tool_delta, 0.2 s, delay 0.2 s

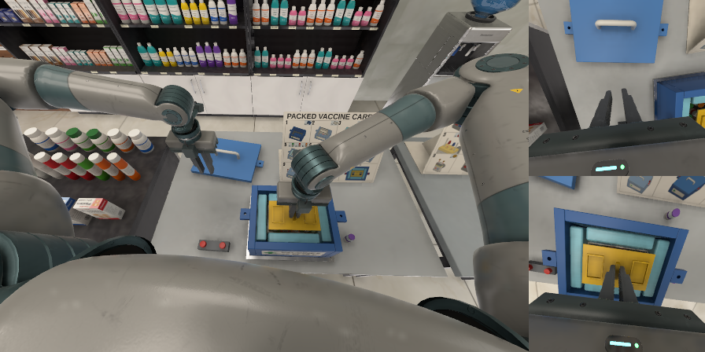R 97 543 199, 0 100 0, 100 0 -2, 9. L -204 516 351, 0 100 0, 100 0 -3, 23. Base. Camera 694, 0 85 53, 100 0 0

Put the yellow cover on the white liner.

R502499507500499500491 L500500500500500500500 B500500500
